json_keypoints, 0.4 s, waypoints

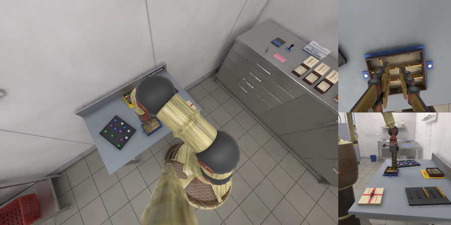R 249 439 72, -1 0 -100, 68 -73 0, 20. Base. Camera 26 212 999, 35 8 -93, 24 -97 0
{"arm": {"points": [249.2, 439.9, 191.8, 235.0, 454.1, 71.8, 262.2, 424.8, 71.8]}, "base": [0.0, 0.0, 0.000]}

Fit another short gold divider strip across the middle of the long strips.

{"arm": {"points": [380.8, 424.7, 191.7, 374.1, 442.9, 71.6, 386.3, 404.8, 71.8]}, "base": [0.1, 0.0, 0.000]}
